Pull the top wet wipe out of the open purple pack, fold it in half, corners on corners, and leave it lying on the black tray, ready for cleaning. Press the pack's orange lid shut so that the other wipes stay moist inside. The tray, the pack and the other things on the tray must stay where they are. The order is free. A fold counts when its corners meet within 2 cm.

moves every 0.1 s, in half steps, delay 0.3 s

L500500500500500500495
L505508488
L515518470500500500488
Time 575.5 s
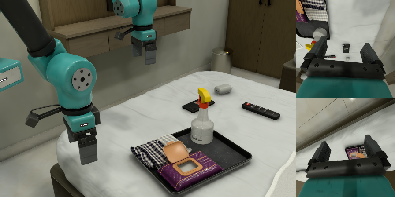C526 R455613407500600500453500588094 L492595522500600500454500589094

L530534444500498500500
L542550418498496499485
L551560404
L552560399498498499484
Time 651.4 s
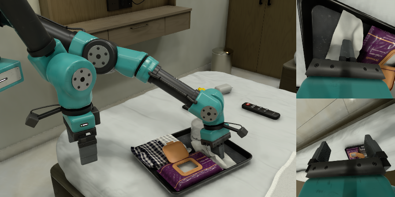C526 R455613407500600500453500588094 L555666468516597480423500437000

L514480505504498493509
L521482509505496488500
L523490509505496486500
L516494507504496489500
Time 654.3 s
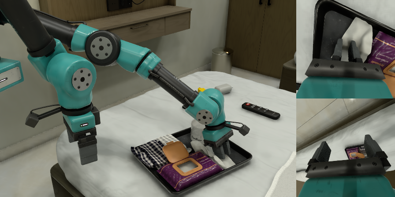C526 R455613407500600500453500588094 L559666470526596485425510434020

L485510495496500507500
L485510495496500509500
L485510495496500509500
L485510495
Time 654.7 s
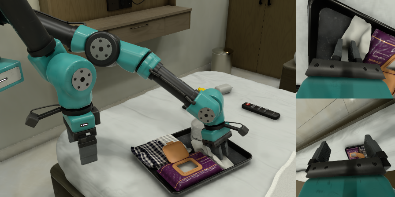C526 R455613407500600500453500588094 L557666469521596482425504434020

L491510496499500502500
L493510497
hold
hold
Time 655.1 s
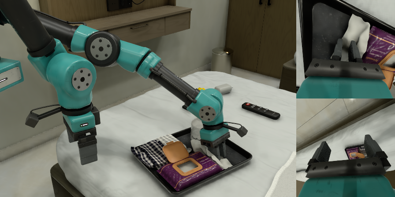C526 R455613407500600500453500588094 L555666469517597480425499434020

hold
L496508499498500500492
hold
L496510499
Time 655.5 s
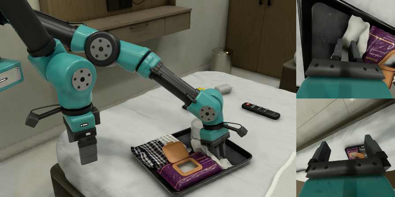C526 R455613407500600500453500588094 L555666469516597480425499434020

L496510499500500502495
hold
L496508499498500500497
hold
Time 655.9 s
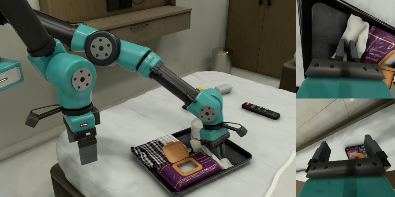C526 R455613407500600500453500588094 L555666469517597480425499434009

L496510499
hold
hold
L495492497499502504500
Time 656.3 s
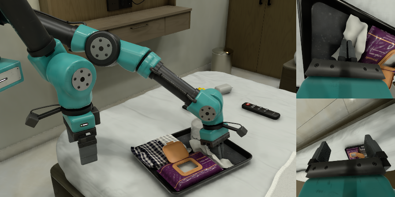C526 R455613407500600500453500588094 L555666469516597480425499434002

L495472497
L498452499501500504500
L496442499502500508500
L494434499506500507500
L492428500508500506500
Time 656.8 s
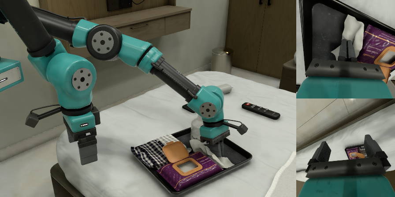C526 R455613407500600500453500588094 L554662468514597480424497434002

L487426497508502506500
L485428495510502506500
L480428494510502506500
L475430491510502506500
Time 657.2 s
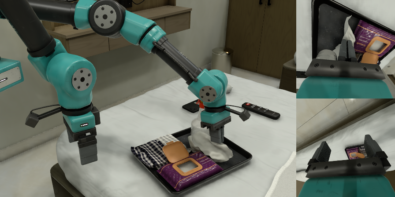C526 R455613407500600500453500588094 L552648468510598484425496434002

L473430490510502506500
L473434490510502506500
L471436488508504506500
L468444487507504504500
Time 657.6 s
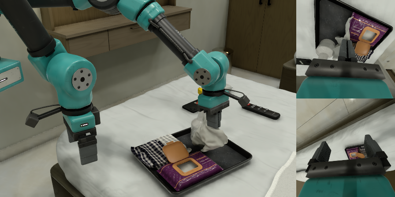C526 R455613407500600500453500588094 L548632466506599491424498436002

L467452483507504504500
L469462481505504505500
L469472483505504503500
L471476482502504501500
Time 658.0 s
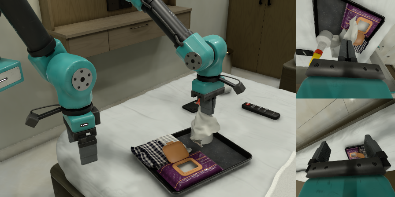C526 R455613407500600500453500588094 L541618464502600497422500437002

L483488490502502501500
hold
hold
hold
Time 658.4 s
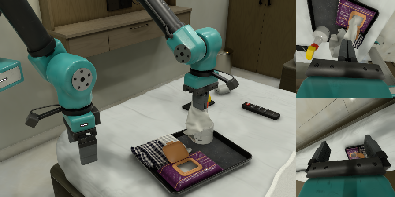C526 R455613407500600500453500588094 L534612460500600500420500440002

hold
hold
hold
hold
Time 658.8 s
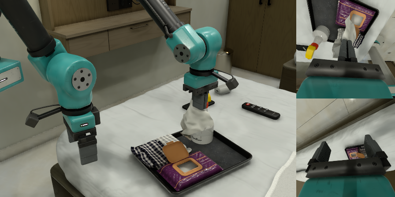C526 R455613407500600500453500588094 L534612460500600500420500440002

hold
hold
hold
hold
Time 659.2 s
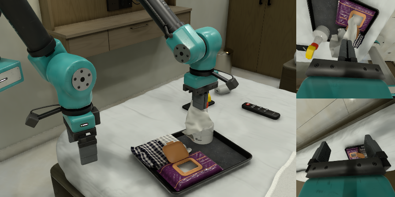C526 R455613407500600500453500588094 L534612460500600500420500440002

hold
hold
hold
hold
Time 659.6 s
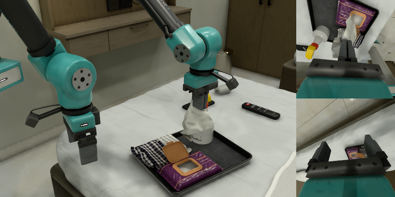C526 R455613407500600500453500588094 L534612460500600500420500440002

hold
hold
hold
hold
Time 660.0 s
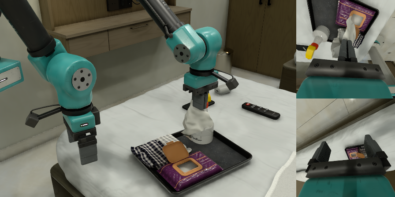C526 R455613407500600500453500588094 L534612460500600500420500440002

hold
hold
hold
hold
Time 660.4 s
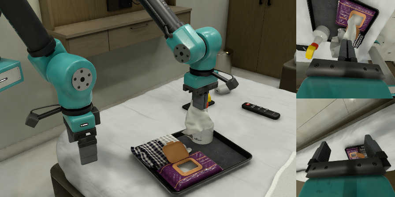C526 R455613407500600500453500588094 L534612460500600500420500440002

hold
hold
hold
hold
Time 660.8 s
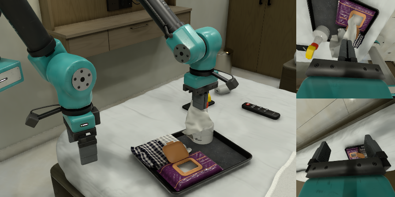C526 R455613407500600500453500588094 L534612460500600500420500440002

hold
hold
hold
hold
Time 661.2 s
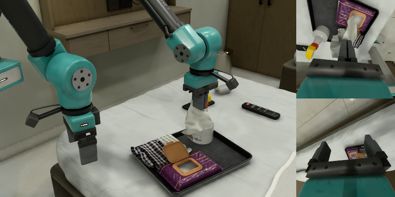C526 R455613407500600500453500588094 L534612460500600500420500440002

hold
hold
hold
hold
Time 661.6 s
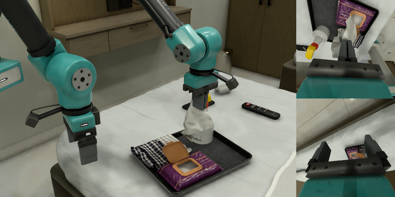C526 R455613407500600500453500588094 L534612460500600500420500440002

hold
hold
hold
hold
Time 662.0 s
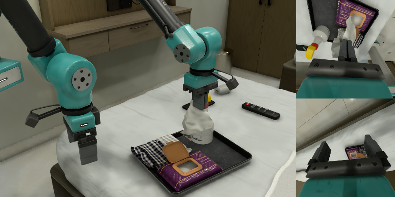C526 R455613407500600500453500588094 L534612460500600500420500440002

hold
hold
hold
hold
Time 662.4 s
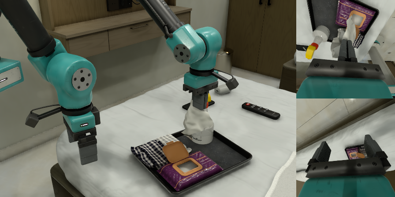C526 R455613407500600500453500588094 L534612460500600500420500440002

hold
hold
hold
hold
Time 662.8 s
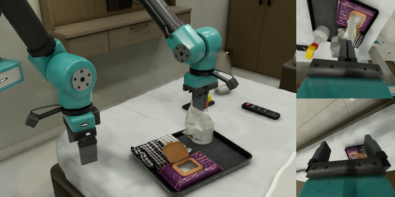C526 R455613407500600500453500588094 L534612460500600500420500440002

hold
hold
hold
hold
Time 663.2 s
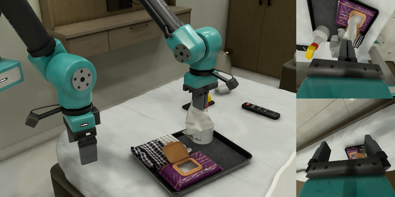C526 R455613407500600500453500588094 L534612460500600500420500440002

L502494500500524500500
L504488499498552500500
L504482499498574500500
L504478499500588500500
L506476499500596500500
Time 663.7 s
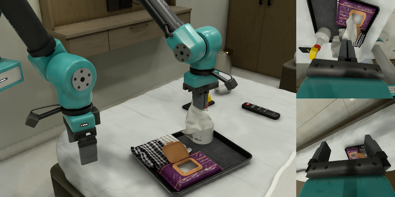C526 R455613407500600500453500588094 L535612460500600500413500451002

L508478498500598500500
L508484498500596500500
L506490499500598500500
L506496499500598500500
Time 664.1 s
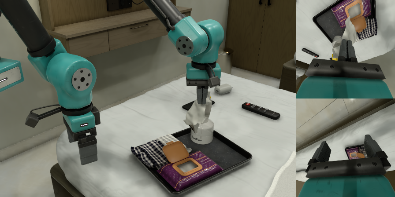C526 R455613407500600500453500588094 L536607460500600500401500517002

L505498497500598500500
L505498497500598500500
L506496499500598500500
L504498499500598500500
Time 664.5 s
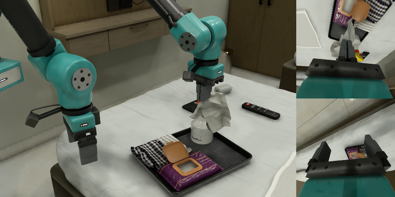C526 R455613407500600500453500588094 L537605459500600500447500585002

L502500500500598500500
L502500500500598500500
L502500500500596500500
L500500500500578500500
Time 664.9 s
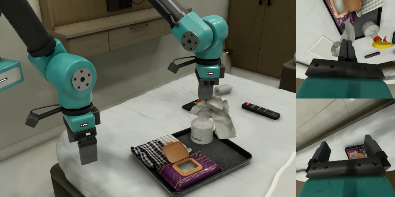C526 R455613407500600500453500588094 L538604459500600499509501600002

L500500500500560500500
L500500500500532500500
L500500500500512500500
hold
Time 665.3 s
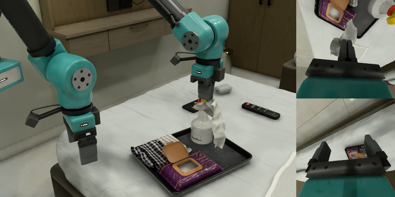C526 R455613407500600500453500588094 L538604459500600499568500573002

hold
hold
hold
hold
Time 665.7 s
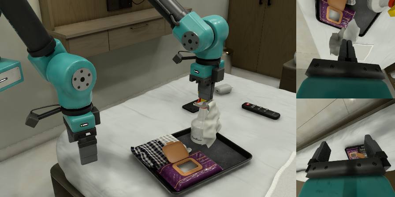C526 R455613407500600500453500588094 L538604459500600499575500566002

hold
hold
hold
hold
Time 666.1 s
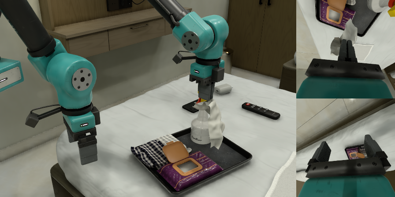C526 R455613407500600500453500588094 L538604459500600499575500566002

hold
hold
hold
hold
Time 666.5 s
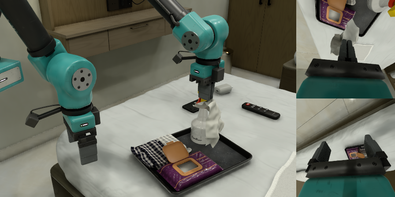C526 R455613407500600500453500588094 L538604459500600499575500566002

hold
hold
hold
hold
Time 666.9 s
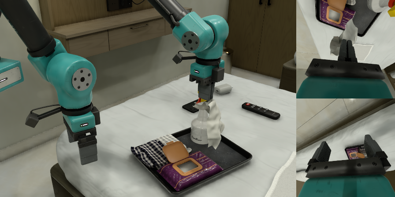C526 R455613407500600500453500588094 L538604459500600499575500566002

hold
hold
hold
hold
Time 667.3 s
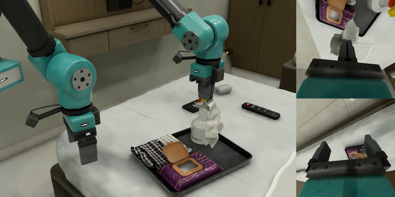C526 R455613407500600500453500588094 L538604459500600499575500566002

hold
hold
hold
hold
